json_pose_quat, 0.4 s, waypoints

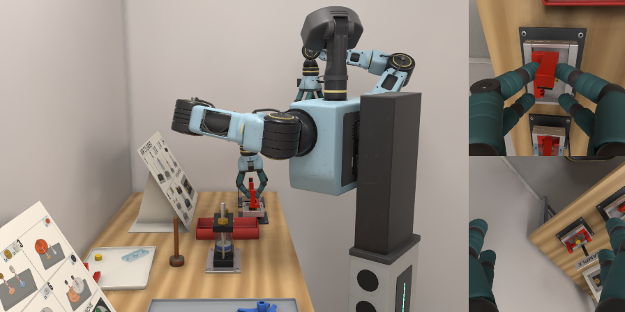R 331 -341 343, 0 0 -100, 0 100 0, 112, tips 19 -66 131, 19 66 131, -19 66 131, -19 -66 131. L 376 -61 97, -4 -9 -100, 77 63 -9, 11, tips 19 14 130, 19 -13 132, -19 -21 131, -19 21 131. Base. Camera -569 1173 522, 63 -76 -19, -77 -64 -1
{"right": {"position": [0.331, -0.341, 0.343], "rotation": [0.001, 0.000, -1.000, -0.001], "gripper": 0.112, "thumb": [0.019, -0.066, 0.131], "index": [0.019, 0.066, 0.131], "middle": [-0.019, 0.066, 0.131], "ring": [-0.019, -0.066, 0.131]}, "left": {"position": [0.376, -0.061, 0.097], "rotation": [0.002, 0.428, 0.902, -0.050], "gripper": 0.011, "thumb": [0.019, 0.014, 0.130], "index": [0.019, -0.013, 0.132], "middle": [-0.019, -0.021, 0.131], "ring": [-0.019, 0.021, 0.131]}, "base": [0.000, 0.000, 0.000]}

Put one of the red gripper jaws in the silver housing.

{"right": {"rotation": [0.001, 0.000, -1.000, 0.000]}, "left": {"position": [0.376, -0.060, 0.086], "rotation": [-0.015, 0.430, 0.899, -0.080], "gripper": 0.000, "thumb": [0.019, 0.006, 0.126], "index": [0.019, 0.001, 0.126]}}
